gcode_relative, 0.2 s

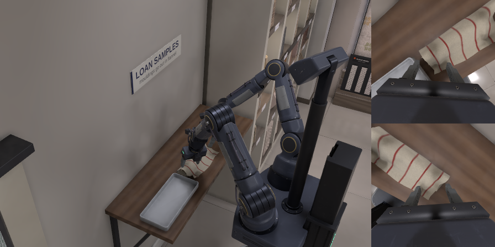R 506 -211 78, 24 14 -96, 68 -73 7, 64. L 489 -6 78, 26 -10 -96, -56 -83 -7, 70. Base. Camera -262 1201 1373, 44 -67 -60, -83 -56 2

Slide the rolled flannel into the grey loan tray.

T1 G91 G1 X9.1 Y8.4 Z-2.2 A-2.3 B2.9 C15.1 S69.5
T2 G91 G1 X9.8 Y-6.8 Z-1.1 A1.9 B2.6 C-15.2 S69.7
